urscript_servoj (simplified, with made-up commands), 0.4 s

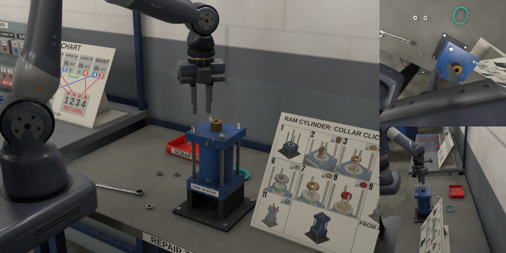R joints 36 23 89 1 68 99, 397 -243 284, 1 1 -100, 70 -71 0, 24. Torso joints 561. Base. Camera -528 -850 665, 77 53 -36, 57 -82 -2
servoj([0.6320, 0.4055, 1.5538, 0.0127, 1.1830, 1.7255])
rq_move(198)
set_torso([0.561])
set_base([0.000, 0.000, 0.0000])

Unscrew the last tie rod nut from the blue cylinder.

servoj([0.7861, 0.4696, 1.4719, -0.0020, 1.2018, 2.1167])
